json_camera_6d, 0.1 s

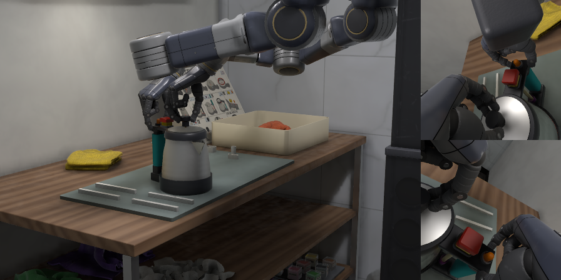R -146 -43 1694, 1 98 20, -76 14 -63, 20, tips 16 22 124, 16 71 125, 6 45 63, -10 43 56, -22 41 51. L -64 -59 1594, 1 98 20, 99 2 -12, 21, tips 15 -28 124, 24 -64 125, 6 -64 125, -10 -40 65, -22 -39 59. Base. Camera 456, -1 -98 -20
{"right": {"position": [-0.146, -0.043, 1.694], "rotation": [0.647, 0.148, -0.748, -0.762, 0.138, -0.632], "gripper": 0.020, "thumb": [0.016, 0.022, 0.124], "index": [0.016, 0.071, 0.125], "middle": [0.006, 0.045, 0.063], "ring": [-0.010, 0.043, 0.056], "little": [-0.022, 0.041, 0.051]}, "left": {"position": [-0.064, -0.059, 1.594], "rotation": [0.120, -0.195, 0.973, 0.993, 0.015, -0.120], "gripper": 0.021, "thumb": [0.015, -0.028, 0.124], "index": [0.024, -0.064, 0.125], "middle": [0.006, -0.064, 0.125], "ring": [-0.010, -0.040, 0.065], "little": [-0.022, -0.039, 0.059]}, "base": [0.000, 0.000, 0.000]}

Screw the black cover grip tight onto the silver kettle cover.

{"right": {"position": [-0.146, -0.043, 1.694], "rotation": [0.646, 0.149, -0.748, -0.763, 0.138, -0.632], "gripper": 0.005, "thumb": [0.018, 0.043, 0.119], "index": [0.018, 0.051, 0.119], "middle": [0.007, 0.045, 0.063], "ring": [-0.011, 0.042, 0.056], "little": [-0.021, 0.041, 0.051]}, "left": {"position": [-0.064, -0.059, 1.594], "rotation": [0.121, -0.195, 0.973, 0.993, 0.016, -0.120], "gripper": 0.006, "thumb": [0.017, -0.046, 0.119], "index": [0.023, -0.054, 0.122], "middle": [0.006, -0.057, 0.123], "ring": [-0.010, -0.040, 0.062], "little": [-0.021, -0.040, 0.056]}, "base": [0.000, 0.000, 0.000]}
